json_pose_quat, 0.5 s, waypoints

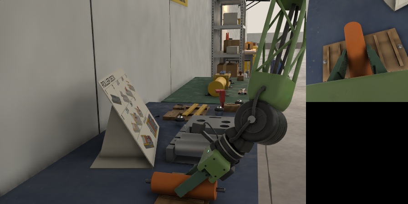R 962 68 31, 55 -47 -70, -65 -76 0, 49. Base. Camera 1278 673 384, -37 -90 -21, -92 39 -3
{"arm": {"position": [0.962, 0.068, 0.031], "rotation": [0.135, 0.864, -0.318, 0.366], "gripper": 0.049}, "base": [0.000, 0.000, 0.000]}

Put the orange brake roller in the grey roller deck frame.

{"arm": {"position": [0.925, 0.023, 0.089], "rotation": [0.137, 0.863, -0.319, 0.368], "gripper": 0.039}}
